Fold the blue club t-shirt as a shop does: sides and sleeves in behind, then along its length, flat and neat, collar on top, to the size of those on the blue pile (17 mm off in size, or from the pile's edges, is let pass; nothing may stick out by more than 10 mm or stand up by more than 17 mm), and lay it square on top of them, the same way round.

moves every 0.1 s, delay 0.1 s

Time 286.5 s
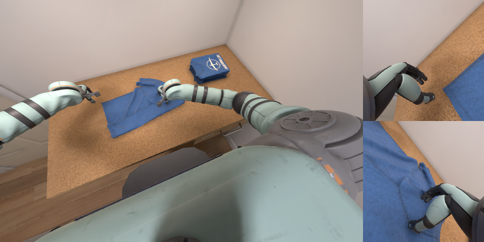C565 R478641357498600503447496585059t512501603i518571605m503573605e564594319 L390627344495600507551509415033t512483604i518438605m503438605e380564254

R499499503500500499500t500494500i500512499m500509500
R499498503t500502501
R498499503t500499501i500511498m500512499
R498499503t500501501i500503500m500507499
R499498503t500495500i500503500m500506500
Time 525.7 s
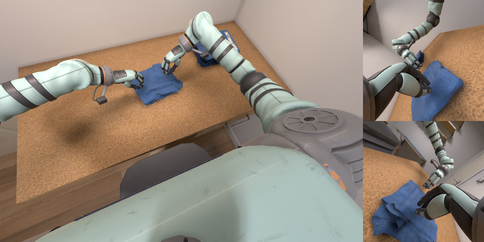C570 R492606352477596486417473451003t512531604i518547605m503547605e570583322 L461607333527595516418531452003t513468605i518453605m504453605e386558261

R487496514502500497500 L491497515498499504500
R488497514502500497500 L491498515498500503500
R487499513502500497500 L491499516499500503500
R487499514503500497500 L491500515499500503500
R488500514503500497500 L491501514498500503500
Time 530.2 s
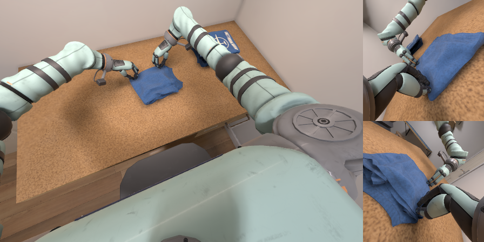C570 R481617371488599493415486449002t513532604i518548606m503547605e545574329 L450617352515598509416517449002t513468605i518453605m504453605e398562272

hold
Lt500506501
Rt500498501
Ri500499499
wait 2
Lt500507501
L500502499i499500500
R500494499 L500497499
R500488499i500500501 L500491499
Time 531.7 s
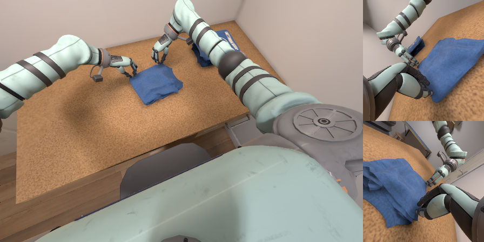C570 R481610371488599493415486449003t513531605i518547606m503547605e547572329 L450611351515599509416517449008t513474606i518453605m504453605e396559271

Rt500499500i500501500m500501500 L501496497t500498499m500499500
Rt500499500 L504497494500500501500i500499500
R501498498t500498500i500502500m500502500 L506496491t500501499i500498500m500498500
L508495489499500501500
R501498497t500498500i500502500m500502500 L510495488t500503500i500497500m500497500e499491501
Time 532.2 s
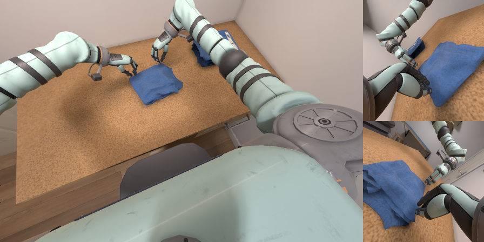C570 R481608371488599492415486449005t513530605i518548606m503548605e548571330 L452609349514599509416517449005t513469604i518452605m504452605e395556271

Rt500498500i500503500m500502500 L512494486499500502500
R502499498i500502500m500502500 L515494484t500503500i500497500m500497500
R502499497t500497500i500503500m500504500 L517494484499501502500t500503500i500497500m500497500
R502498497t500498500m500502500 L518494484498501503500t500503500i500497500
R502498497t500496500i500504500m500504500 L520494485498500503500t500504500i500496500m500496500
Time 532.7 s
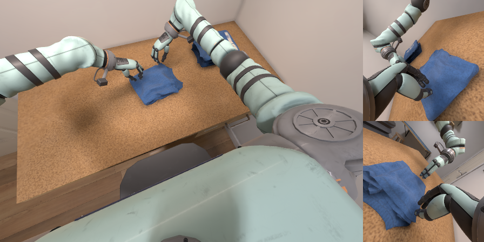C570 R482609370488599493415486449011t512527605i518551606m503551605e548572330 L459607342511599507415513449012t513473604i518448605m504448605e393550271

Rt500498500i500502500m500501500 L521494487498500502500m500497500
R502498497t500495500i500505500m500505500 L521495489498500502500t500505500i500496500m500495500
Rt501498500i500501500m500502500 L521496490499500503500t500503500m500497500
R501498497t501495500i500505500m500506500 L522497492499500503500t500505500i500495500m500495500
R502498497t500499500i500501500m500501500 L522498494498500503500t500503500i500497500m500498500
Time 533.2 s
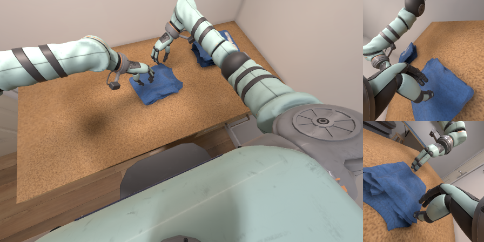C570 R482609370488599493415486449021t512522605i518556606m503556605e550573329 L470605336505600503414506449023t512479604i518443605m504442605e397544275

R502498497t500494500i500506500m500505500 L523498496498500503500t500505500i500495500m500496500
Rt500498500i500502500m500501500 L523499497499500502500t500503500i500498500m500498500
R502498498t500494500i500506500m500506500 L523500499499500502500t500505500i500495500m500495500e520495513
R502498497t500499500i500501500m500501500 L523501501498500503500t500502500i500498500m500497500
Rt500494500i500506500m500506500 L524501503499500503500t500505500i500495500m500495500
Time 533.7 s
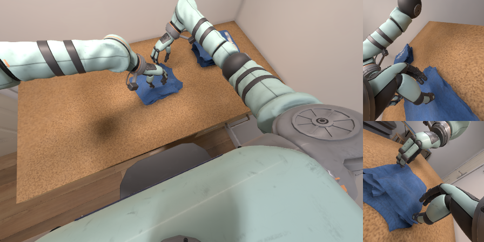C570 R483608369488599493415486449031t513518605i518561606m503561605e551573329 L482605334500600500414500449034t512484604i518437605m504437605e406540282

R501498497t500498500i500501500m500501500 L523502504499500502500t501503500i500498500m500498500
R501498497t500494500i500505500m500506500 L521502505499500502500t501505500i500495500m500496500
R501498497t500498500i500501500m500501500 L520502505499500502500t500502500i500498500m500498500
R501498497t500495500i500505500m500505500 L517502505499500502500t500504500i500496500m500496500
Rt500498500i500502500m500501500 L514502505t500502500i500498500m500498500
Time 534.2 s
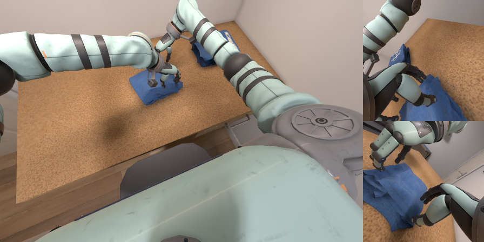C570 R484608368488599493415486449042t512512605i518567606m503567605e552574329 L495607337495600497414494449045t513489604i518432605m503432605e419540288

R500498498t500496500i500504500m500504500 L511502504500500501500t500503500i500497500m500497500
Rt500498500i500502500m500502500 L508501503
Rm500502500 L506500502t500502500
R500498498 L503499500500500500500
L501499499
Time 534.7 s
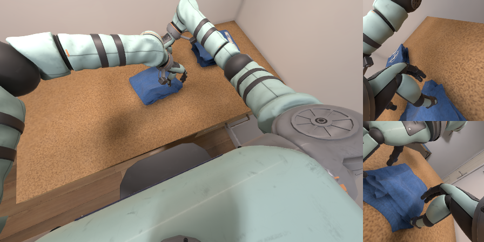C570 R484608368488599493415486449050t512508605i518570606m503571605e552574329 L501608340493600496414492449052t513493604i518428605m503429605e426542290

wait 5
R499498498
hold
hold
R500498498
hold
hold
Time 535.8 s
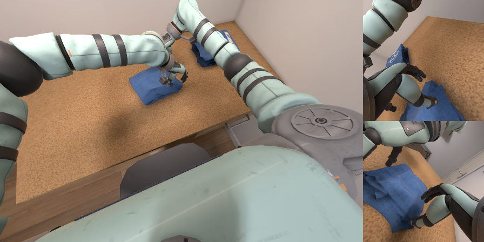C570 R484608368488599493415486449050t512508605i518570606m503571605e553574329 L501608340493600496414492449052t513493604i518428605m503428605e427542290

L499501499501500499500
R500499498 L499504498502500498500
R499500498 L499506498502500498500
R499501498 L499506498501500498500
R500501498 L499506498501500497500
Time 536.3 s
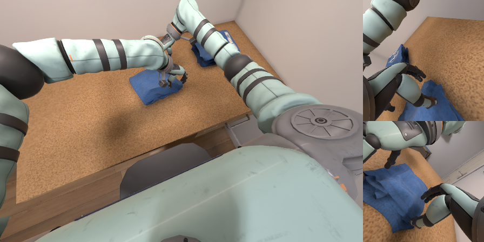C570 R484609368488599492415486449050t512508605i518570606m503571605e553574329 L501611340496600498414495449052t513493604i518428605m503428605e426544290

R500502498 L499506498502500497500
R500503498501500499500 L499506498502500497500
R500504498 L499506497502500497500
R500504498 L499505498
R500504498 L499504499501500499500
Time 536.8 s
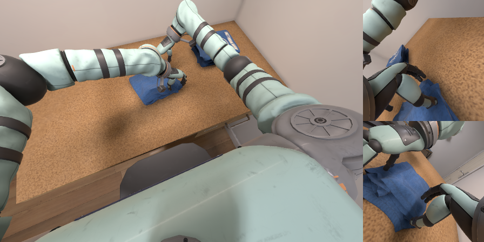C570 R484611367489599493415487449050t512508605i518570606m503571605e552575328 L501615340501600501414501449052t513493604i518428605m503428605e424548289

R500504498 L499502500
R500504498 L498500501
R500504499 L498499501
R500504499 L498499501
R500504498 L498499501
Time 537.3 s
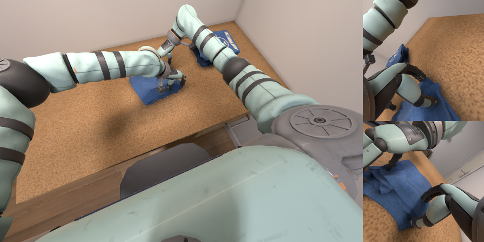C570 R484614367488599493415487449050t512508605i518570606m503571605e552577327 L500617341502600501414502449052t513493604i518428605m503428605e423550288

R500504498 L498499501
R500503498 L499499500499500501500t500499500
R500503498 L500500499498500503500
R500502498 L500501499498500504500
R500501498 L501501499498500504500
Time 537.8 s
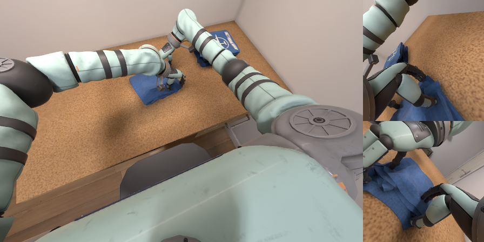C570 R484617367488599493415487449050t512508605i518571606m503571605e552578327 L500617342499600499414498449052t513493604i518428605m503428605e425550289

R500500498 L501501499498500504500
L500501499499500503500
L500500498499500502500
Ri500501499
L499499499
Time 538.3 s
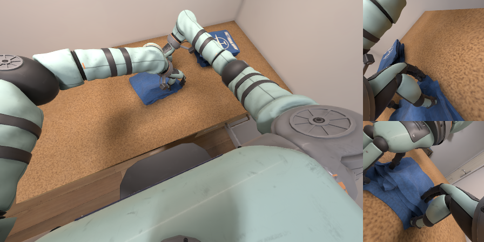C570 R484618367488599493415487449050t512508605i518571606m503571605e551578327 L500618342493600496414492449052t513493604i518428605m503428605e428549290

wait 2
Ri500500501 Lt499500501
Lm500501500
R500499499
R499500499 L499501498t499501500i500501500
R499500498 L499502498t500494499i499505500m500502500
R500501498 L499502499t501484498i499511499m500505499
Rt501499499 L499502499t502476496i499516498m500509499
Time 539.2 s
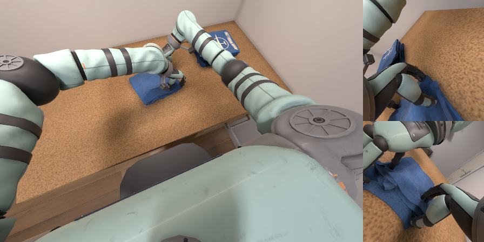C570 R484618367488599493415487449051t512508605i518571606m503571605e551578327 L500619342493600496415492449051t513492605i518430605m503429605e428550290

R500501499t501502500i500499500m500499500 L499503498t501482497i500511499
R499502499t501510499i500494499m500496499 Lt500489498m500506500
Rt502522497i499486498m500492499 Lt500497499i500499500m500502500
R499502498499500501500t503534492i499479496m500488498 L499502499t500503501i500496501m500500501
R498501498t503530490i499480495m500486497 L498502498500500501500t500508501i500491501m500496501
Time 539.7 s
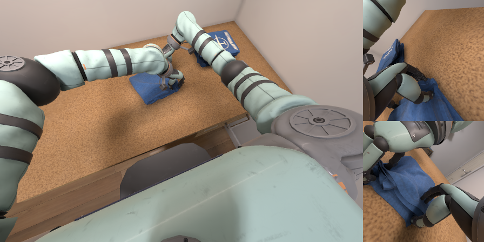C570 R484619368489599494415487449039t513515604i518565605m503568604e551578327 L499619343493600496415492449027t513479603i517442604m503437604e428550290

R498501498499500501500t502516494i500487497m500489498 L497502498t500507501i501494501m500498501
R499501498499500501500t500501500i500496499m500496500 L497502497t499508502i501495501
R499500498499500501500t499490505i501503502m500502502 L497502497499500501500t499505501i501498501m500501501
R498501498499500502500t498481505i501509502m500506502 L497502497t499504501m500502501
R498501498t498483504i501508502m500504502 L496503497499500501500t499500500i500502500
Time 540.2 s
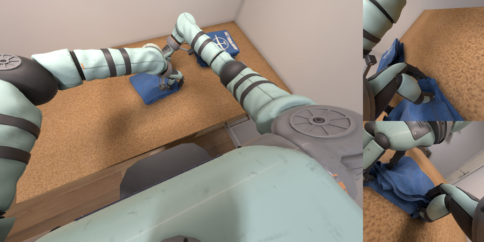C570 R483619367486599491415483449008t514534600i517553603m503557603e550579327 L498619342492600496415491449036t513484605i518436605m503434605e428549290

R497501497499500501500t499486502i500507502m500504502 L496503497t500495499i500504499m500502499
R497502497499500502500t499490502i500503502m500500502 L496502497499501502500t502481495i499514497m500507498
R498502497499500502500t500495502i500503501m500501501 L496502497498501502500t503469489i499522494m500511497
R498503498498500502500t500507499i500495499m500498499 L497502497498500502500t504466484i499524491m500513496
R498503498498500503500t502522494i499486496m500494498 L498501498t503473486i500518492m500511497
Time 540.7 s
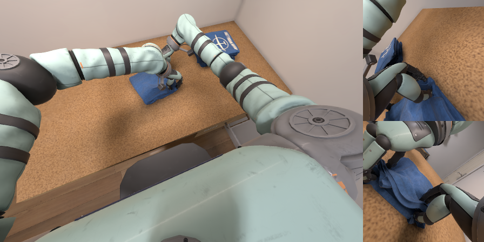C570 R482619366482598490416479450027t513520604i518561606m503560606e550580326 L497619341490599494415488449014t514470601i517447603m503440603e427549291

R498503497498500503500t504534486i499478492m501489496 L498501498499500502500t503477488i500517493m501509498
R497500497498500504500t504532484i499479491m501488496 L498501498499500502500t504476488i500519493m501508499
R498500498498500504500i500481492m500490497 L498501497498500503500t504476487i499520492m500509498
R498501498498500503500t503523487m500491497 L497502497498500503500t504475486i501522491m500510497
R498500498498500502500t503523486i500480491 L497502498498500503500
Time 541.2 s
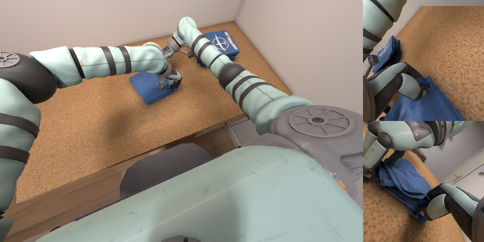C570 R481619365476596486418472451003t514537600i517552604m504553603e549581326 L496619340486599492415484449004t511465601i513449604m504447603e429548291

R497500497t502525485i495480491m501489496 L496502497498500504500t506473485i503523490m501510497
R497501496500500501500i497479491 L496502497498500505500t505473484m500510496
R497501497500500501500i502478490 L496502497498500503500t505472484i501524489m500511496
R497501497499500501500t504526485i502477490m500489496 L496501496t505472483
R496501497t504526484 L496501496
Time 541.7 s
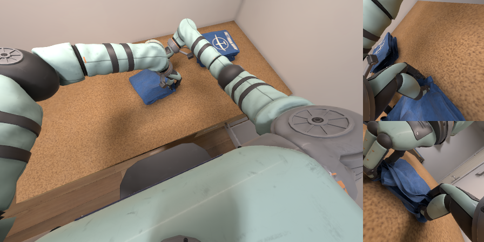C570 R479619365473595485418469451002t514538601i516552604m504552604e548581325 L495619340480597488417477450004t513465602i516449604m503448604e430547291

R496501497499500501500 L496501497500500500500t505471482i500525488
R497501497t504527484i500476489m500488495 Lm500511495
hold
Rt504527483 L498501498500500500500t505470482
Rt504528483i499475488 Lm501511495
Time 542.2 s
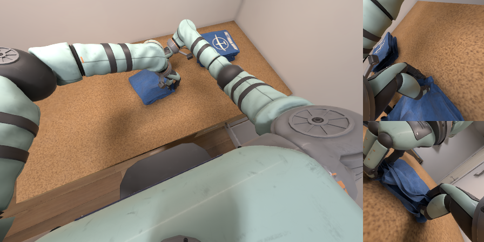C570 R479619364471594483419467452001t514538601i517552605m503551604e548581325 L494619339481597488417477450003t513465602i518450605m503449604e429546291

Rm501488495
R499502497t503528482
Rm500487494 Lm501512495
Rt503529482m500487494 Li498525487
hold
hold
hold
hold
Lt504469481
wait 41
R499501498
R498500497501499499500 L499500497500501499500
